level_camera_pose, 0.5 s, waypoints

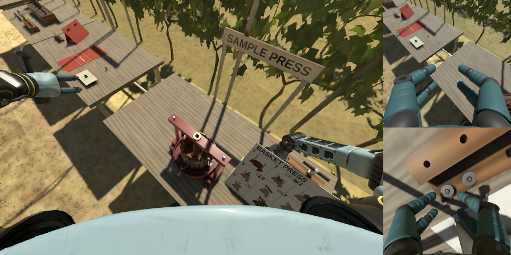R 432 771 266, 0 100 -1, 22 -1 -98, 38, tips 18 -27 131, 19 27 131, -19 27 131, -19 -27 131. L -420 344 382, -4 64 76, 100 0 5, 40, tips 19 28 131, 19 -28 131, -19 -28 131, -19 28 131. Base. Camera 824, 0 86 52, 100 0 0
R608693317500600499522499402038t500500500i500500500m500500500r500500500 L395586345496564576600500505040t500500500i500500500m500500500r500500500 B500500500

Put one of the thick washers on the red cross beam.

R608698316500600500522499403021t500510500i500492500m500490500r500510500 Lt500499500
